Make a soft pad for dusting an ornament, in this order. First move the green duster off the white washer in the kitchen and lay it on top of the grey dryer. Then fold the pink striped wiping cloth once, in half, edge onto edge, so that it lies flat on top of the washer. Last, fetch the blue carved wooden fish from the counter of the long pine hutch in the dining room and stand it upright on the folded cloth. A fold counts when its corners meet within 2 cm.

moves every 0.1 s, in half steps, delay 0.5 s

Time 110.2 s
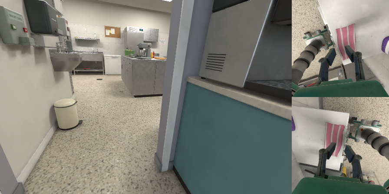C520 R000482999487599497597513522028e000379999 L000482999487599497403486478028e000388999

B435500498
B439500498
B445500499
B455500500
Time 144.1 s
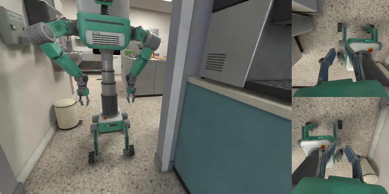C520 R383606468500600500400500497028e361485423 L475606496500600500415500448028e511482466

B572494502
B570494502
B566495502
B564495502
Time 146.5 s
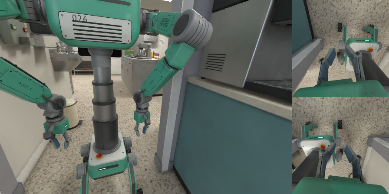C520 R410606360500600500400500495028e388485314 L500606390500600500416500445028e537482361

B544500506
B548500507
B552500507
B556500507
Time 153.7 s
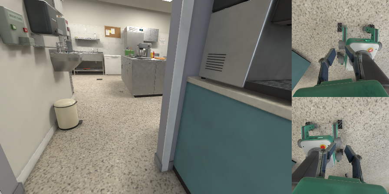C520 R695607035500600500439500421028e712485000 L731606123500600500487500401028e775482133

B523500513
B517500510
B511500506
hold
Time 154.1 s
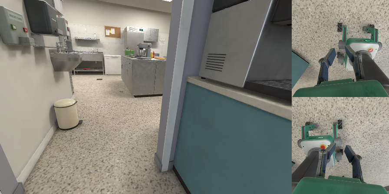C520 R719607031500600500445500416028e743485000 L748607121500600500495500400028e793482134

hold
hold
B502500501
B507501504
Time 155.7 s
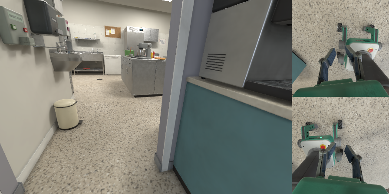C520 R768607033500600500461500408028e800485000 L781606128500600500512500401028e823482149

B570513546
B568512545
B565512544
B560511541
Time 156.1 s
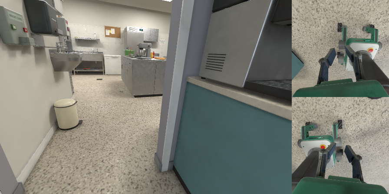C520 R805607043500600500474500404028e842485008 L805606138500600500526500403028e844482165

B555510537
B549509533
B542508528
B535506523
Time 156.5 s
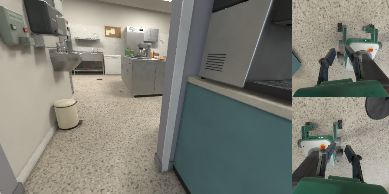C520 R840607057500600500487500401028e881485027 L827606151500600500538500408028e862482182

B526504517
B517502512
B508501506
B504500502
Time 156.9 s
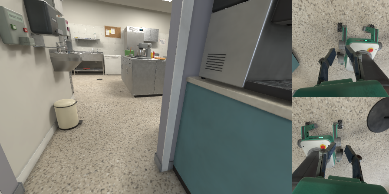C520 R864607070500600500496500400028e908485045 L842607163500600500547500412028e874482197

B506500499
B512501499
B519502499
B525502499
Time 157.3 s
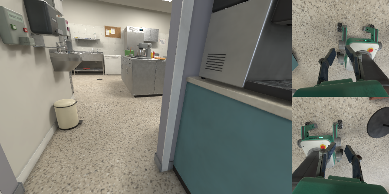C520 R873606076500600499500499400028e917485051 L847607167500600500550500414028e877482203

B531503499
B536503499
B542503499
B547503498
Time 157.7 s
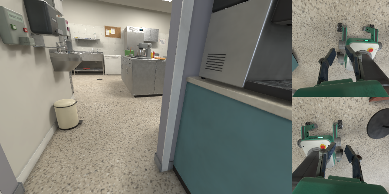C520 R877606077500600500500500400028e922485053 L852606168500600500550500414028e882482204

B551504498
B555504498
B560504498
B563504498
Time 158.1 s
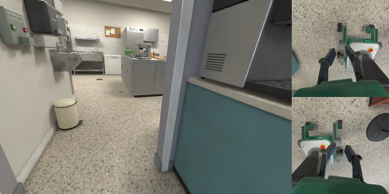C520 R888606081500600500500500400028e931485057 L863606173500600500550500413028e892482208

B566505498
B570505497
B573506497
B574506497
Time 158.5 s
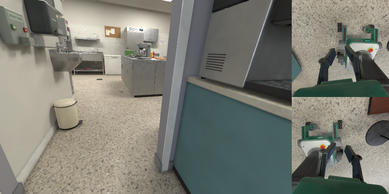C520 R909606088500600500499500400028e951485063 L885606180500600500550500413028e912482214

B575506498
B575505498
B576505497
B576505497
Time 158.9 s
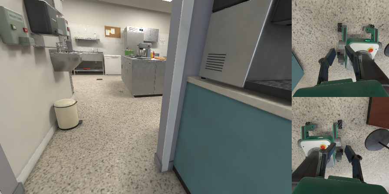C520 R936606096500600500498500400028e977485071 L912606189500600500549500413028e939482223

B576505497
B574505498
B573506498
B571506497
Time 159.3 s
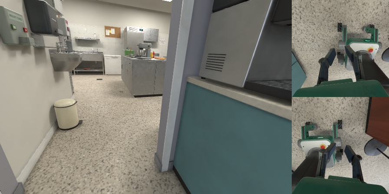C520 R969606107500600500498500400028e999485083 L946607200500600500548500412028e978482235

B569505497
B565504498
B562504498
B557504498
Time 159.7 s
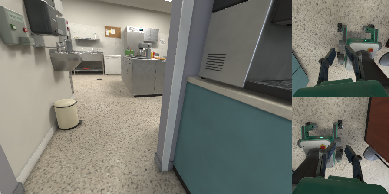C520 R999607116500600500497500400028e999485092 L977606209500600500548500412028e999482244

B554504498
B549504498
B544504498
B539503499
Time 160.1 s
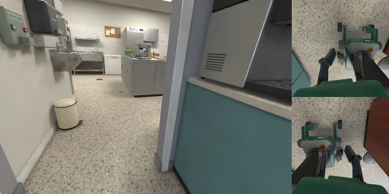C520 R999607125500600500496500400028e999485099 L999607217500600500547500412028e999482252

B534502499
B528502499
B522502499
B516501500
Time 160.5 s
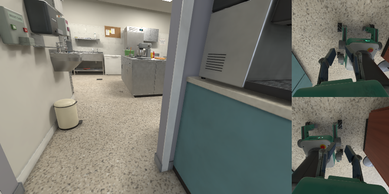C520 R999607130500600500496500400028e999485104 L999607223500600500546500411028e999482256

B510501500
hold
B503500498
B505499496
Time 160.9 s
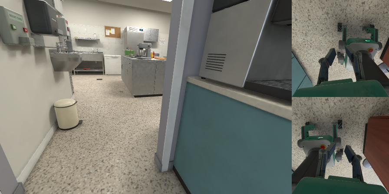C520 R999607134500600500495500400028e999485108 L999607227500600500546500411028e999482260

B510499493
B514499490
B519499487
B523499484
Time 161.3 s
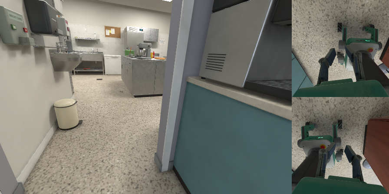C520 R999606135500600500495500400028e999485109 L999606228500600500546500411028e999482262

B527499481
B531499478
B535498475
B538497473
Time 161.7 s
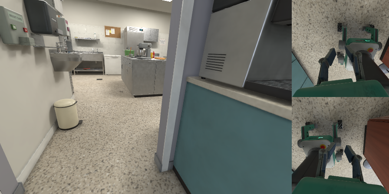C520 R999606134500600500492500400028e999485107 L999606227500600500544500410028e999482260

B542497470
B546497467
B549497465
B553496463
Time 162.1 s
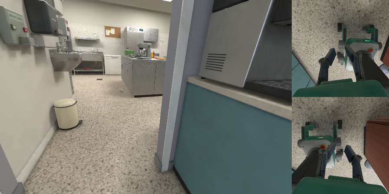C520 R999606132500600500487500401028e999485103 L999606226500600500539500408028e999482258

B556496461
B559496458
B561495456
B563495455
